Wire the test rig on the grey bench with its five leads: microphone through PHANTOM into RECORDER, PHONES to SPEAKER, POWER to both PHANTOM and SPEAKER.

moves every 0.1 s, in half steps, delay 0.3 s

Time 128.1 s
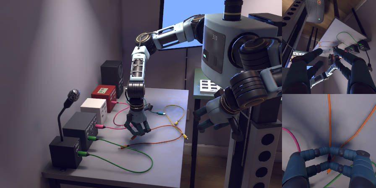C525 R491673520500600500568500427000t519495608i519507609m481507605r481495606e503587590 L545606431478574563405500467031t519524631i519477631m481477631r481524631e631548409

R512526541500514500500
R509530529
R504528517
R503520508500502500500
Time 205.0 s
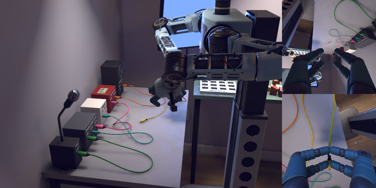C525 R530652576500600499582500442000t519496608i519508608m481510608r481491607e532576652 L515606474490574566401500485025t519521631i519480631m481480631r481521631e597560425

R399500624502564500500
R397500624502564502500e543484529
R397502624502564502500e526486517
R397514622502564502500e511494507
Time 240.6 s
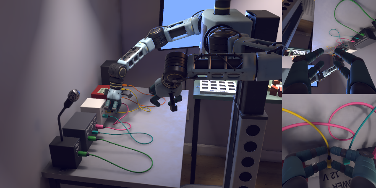C525 R459670566484597482482479404018t519482609i519517609m481517608r481483608e519588625 L515606473490574566401500485025t519521631i519480631m481480631r481521631e597560426

R598408484507500493500
R610402481513498487500
R615404477520498480500
R613410477527498477500
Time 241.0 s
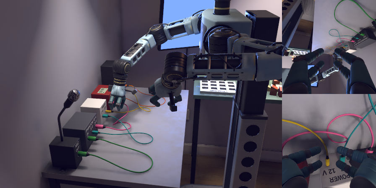C525 R468660564484597482482480404031t519477609i519524609m481523609r481476609e520581633 L515606474490574566401500485025t519521631i519480631m481480631r481521631e597560426

R594426481524498478500
R569446489518498484500
R541470494511498489500
hold
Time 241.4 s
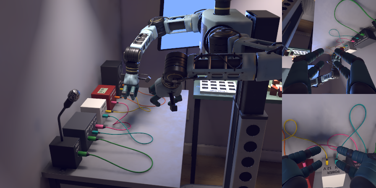C525 R484646561492599492481490402031t519476609i519524609m481523609r481476609e519575634 L515606473490574566401500485025t519521631i519480631m481480631r481521631e597560426

R508496501502500496500
hold
hold
hold
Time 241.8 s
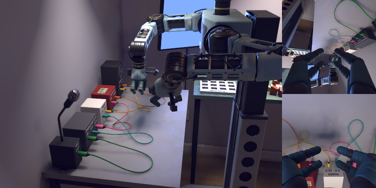C525 R493640559499600500482500402031t519476609i519524609m481523609r481476609e517572631 L515606473490574566401500485025t519521631i519480631m481480631r481521631e597560425

hold
hold
hold
hold
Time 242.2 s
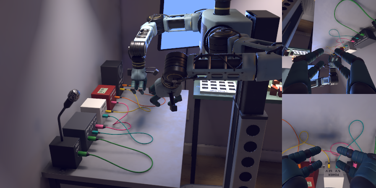C525 R493639559500600500482500402031t519476609i519524609m481523609r481476609e517572631 L515606473490574566401500485025t519521631i519480631m481480631r481521631e597560426

hold
hold
hold
hold
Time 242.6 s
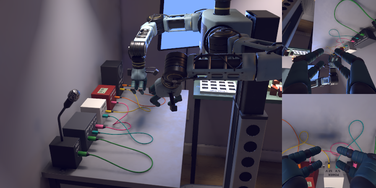C525 R493640559500600500482500402031t519476609i519524609m481523609r481476609e517572631 L515606473490574566401500485025t519521631i519480631m481480631r481521631e597560426

done
